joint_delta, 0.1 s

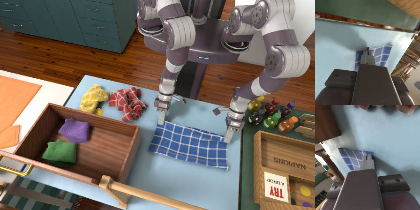R joints -35 49 46 102 23 -50 105, 372 -53 819, 56 2 -83, -83 1 -56, 2. L joints 21 51 45 107 -13 -56 80, 378 268 822, 56 2 -83, 83 0 56, 2. Torso joints 797. Base. Camera 810 39 1657, -53 -14 -84, -27 96 1

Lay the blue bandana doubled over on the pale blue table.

R501499499500500502499514 L505502502499494494501514 B500500500
